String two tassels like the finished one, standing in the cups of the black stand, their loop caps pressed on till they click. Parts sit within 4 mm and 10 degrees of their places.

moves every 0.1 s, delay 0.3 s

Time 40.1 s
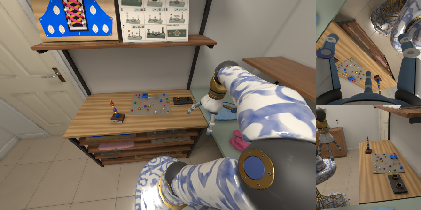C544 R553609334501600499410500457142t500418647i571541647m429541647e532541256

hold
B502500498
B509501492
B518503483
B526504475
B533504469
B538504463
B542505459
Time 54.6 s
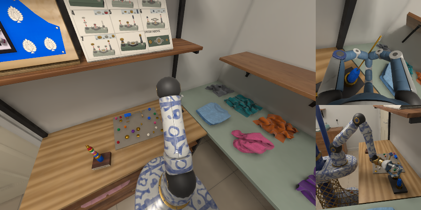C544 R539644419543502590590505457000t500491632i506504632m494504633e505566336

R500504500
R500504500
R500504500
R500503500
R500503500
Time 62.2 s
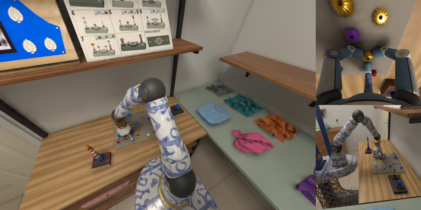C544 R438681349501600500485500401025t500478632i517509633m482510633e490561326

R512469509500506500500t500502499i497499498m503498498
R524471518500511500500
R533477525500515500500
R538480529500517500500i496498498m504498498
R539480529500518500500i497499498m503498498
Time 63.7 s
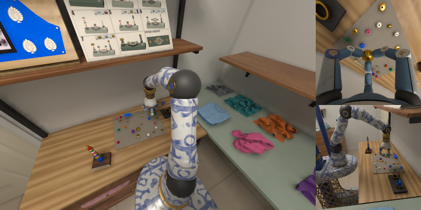C544 R488646386500600499418500443025t500478632i517509633m482510632e516550318

R538481529501518499500i497499498
R538482529501518499500
R538484528500517500500i496498498m503497498
R538486528500517500500t500503499m504497498
R536490528500517500500
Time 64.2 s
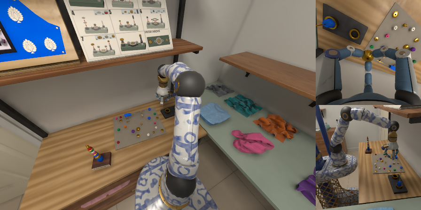C544 R508637401500600499404500471025t500478632i517509632m482510632e521554324

R536494527501516499500
R535497527501515499500t500503498m504497497
R532499525500514500500
R525501519500511500500
R516501513501507499500
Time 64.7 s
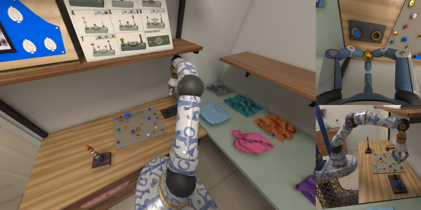C544 R528632416499600499400499503025t500478633i517509633m482510632e527565335

R508500506501504499500i497498498m504498498
R502500502t500502499m503498499
hold
hold
Ri497499498m503498498
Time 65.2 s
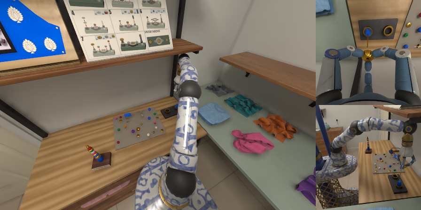C544 R536632422499600499401500516025t500478633i517509633m482510632e529574342

hold
R501500498
R502500496
R502500495
R502500496
R502500496
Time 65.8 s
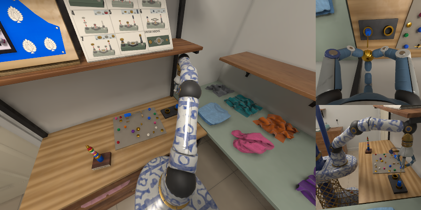C544 R537632422500600499401500515025t500478633i517509632m482510632e529573341

R502501495
R502500495
R502501496
R501502497
R501503499
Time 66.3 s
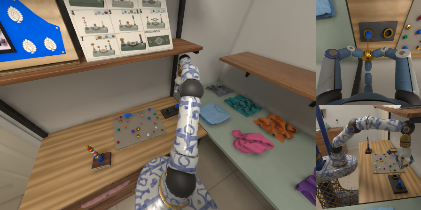C544 R538633419500600500401500515025t500478633i517509632m482510632e530569338

R500503500
R500504500
R500504500
R500504500
R500503500
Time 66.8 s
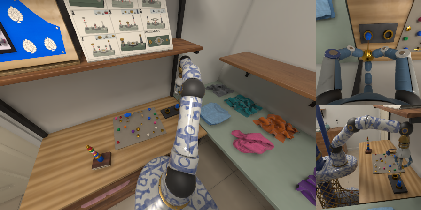C544 R538634418500600499401500515025t500478633i517509632m482510632e530569338

hold
Ri498499499
hold
R500501500
R500506500
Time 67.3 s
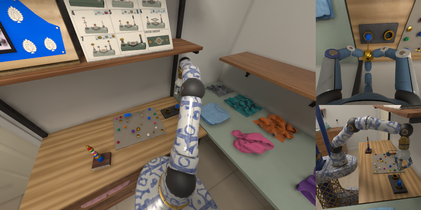C544 R538636418500600499401500515025t500478633i517509632m482510632e530569338

R500513500
R500520500
R500526499
R500528499
R501527500m502498499
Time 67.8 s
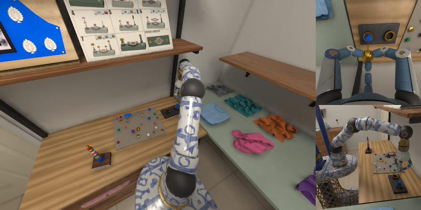C544 R538641418500600499401500515025t500478633i517509632m482510632e531570338

R501522500t500501500i499500500m501499500
R500516500t500499500i501500500m499500500
R500508500t500498500i501501500m499501500
Rt500497500i502501500m498501500
R500500500t500494500i507504500m495504500
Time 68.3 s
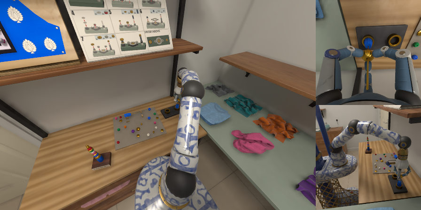C544 R538655418500600499401500515026t500478633i517509633m481510633e532572340

Rt500496500i506504500
hold
hold
R497495495
R492490490t500502500i499500500m501499500
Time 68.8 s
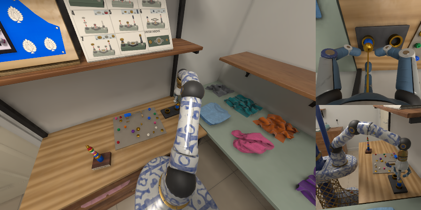C544 R538655418500600499401500515038t500473633i523513633m477513633e532572340

R481492481
R470498474t500501500
R461504475500501500500
R457510480500502501500
R454515484499503501500
